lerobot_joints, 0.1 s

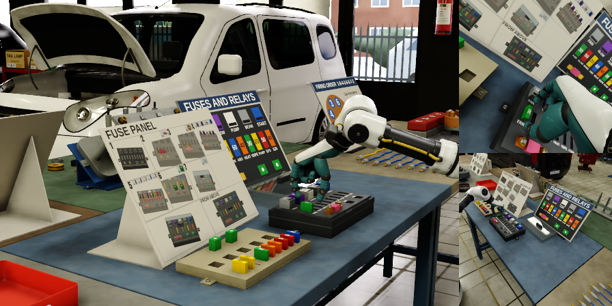R joints 21 37 88 18 -75 27, 521 -503 87, 1 -1 -100, 87 -49 2, 24, tips 14 20 124, 15 74 125, 7 44 71, -10 40 62, -21 39 56. Torso joints 398. Base. Camera 590 918 457, 8 -98 -19, -100 -8 1
{"j1.pos": 20.6, "j2.pos": 36.5, "j3.pos": 88.4, "j4.pos": 18.4, "j5.pos": -74.8, "j6.pos": 27.4, "grip.pos": 25, "thumb_x.pos": 14.5, "thumb_y.pos": 19.9, "thumb_z.pos": 123.9, "index_x.pos": 14.9, "index_y.pos": 74.0, "index_z.pos": 125.4, "middle_x.pos": 6.6, "middle_y.pos": 44.2, "middle_z.pos": 70.6, "ring_x.pos": -10.0, "ring_y.pos": 40.1, "ring_z.pos": 61.6, "little_x.pos": -21.5, "little_y.pos": 39.1, "little_z.pos": 55.9, "t1.pos": 398.3, "forward.pos": 0.0, "left.pos": 0.0, "turn_left.pos": 0.0}

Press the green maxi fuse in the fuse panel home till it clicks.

{"j1.pos": 24.6, "j2.pos": 36.7, "j3.pos": 86.6, "j4.pos": 22.5, "j5.pos": -83.3, "j6.pos": 25.1, "grip.pos": 25, "thumb_x.pos": 14.6, "thumb_y.pos": 19.3, "thumb_z.pos": 124.0, "index_x.pos": 14.9, "index_y.pos": 74.2, "index_z.pos": 125.4, "middle_x.pos": 6.6, "middle_y.pos": 43.7, "middle_z.pos": 73.4, "ring_x.pos": -10.0, "ring_y.pos": 40.1, "ring_z.pos": 63.6, "little_x.pos": -20.7, "little_y.pos": 38.8, "little_z.pos": 58.8, "t1.pos": 398.4, "forward.pos": 0.0, "left.pos": 0.0, "turn_left.pos": 0.0}
